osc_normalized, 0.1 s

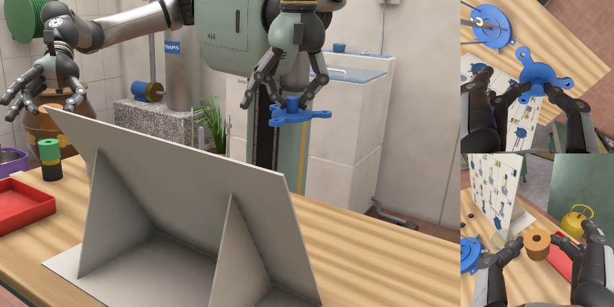R 679 116 208, 44 73 -51, 87 -48 6, 38, tips 0 -29 144, 23 78 145, 0 26 146, -23 78 145. L 396 492 259, -1 0 -100, -68 73 1, 15, tips 0 18 144, 23 -77 145, 0 -15 146, -23 -81 144. Camera 969 977 438, -62 -70 -35, -75 66 2

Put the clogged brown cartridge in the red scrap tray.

[0.099, -0.004, -0.090, -0.022, 0.001, -0.058, 0.63, 0.000, 0.000, 0.000, 0.000, 0.000, 0.000, 0.000, 0.000, 0.000, 0.000, 0.000, 0.000, 0.000, 0.000, 0.000, 0.000, 0.000, 0.000, 0.99, 0.000, 0.000, 0.000, 0.000, 0.000, 0.000, 0.000, 0.000, 0.000, 0.000, 0.000, 0.000]
